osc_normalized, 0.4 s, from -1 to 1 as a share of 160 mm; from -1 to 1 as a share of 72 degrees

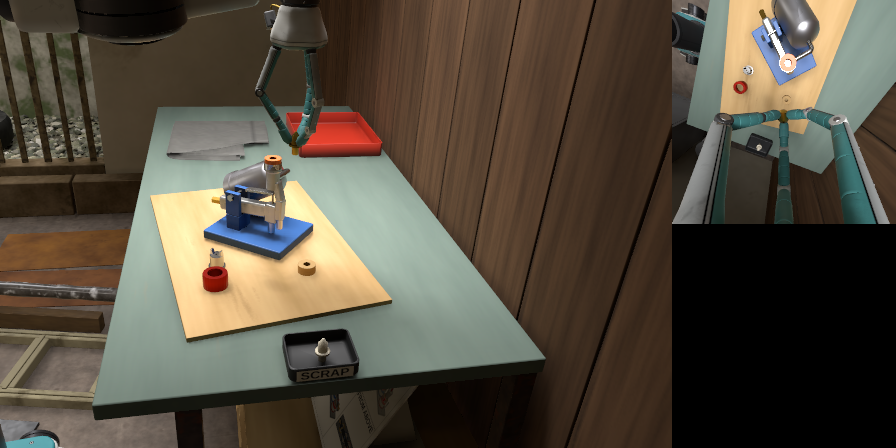R 627 -52 252, 0 0 -100, 98 -18 0, 10, tips 0 -12 199, 9 5 199, -9 5 199. Camera 403 -923 562, 29 84 -46, 95 -30 5

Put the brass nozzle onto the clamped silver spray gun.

[-0.078, 0.333, -0.064, 0.000, 0.000, 0.000, 1.00, 0.000, 0.000, 0.000, 0.000, 0.000, 0.000, 0.000, 0.000, 0.000]
